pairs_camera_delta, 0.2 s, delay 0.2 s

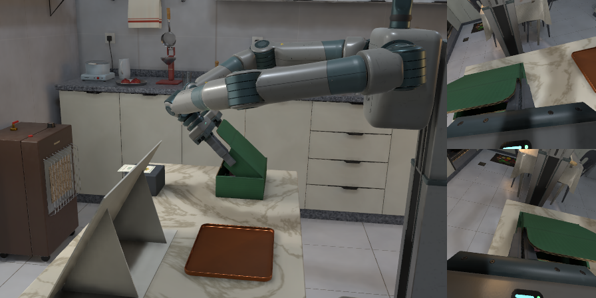R 55 -18 1767, 67 73 11, -8 22 -97, 3. L 26 40 1558, 68 73 12, -18 32 -93, 3. Base. Camera 595, 2 -96 -28

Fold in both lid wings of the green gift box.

R: position x=-4 y=+11 z=+4 rotation rx=-0.2 ry=+0.1 rz=-2.2 grip=+13 | L: position x=-5 y=+12 z=+4 rotation rx=-0.5 ry=+0.6 rz=-1.9 grip=+2 | base forward=+0 left=+0 turn_left=+0.0
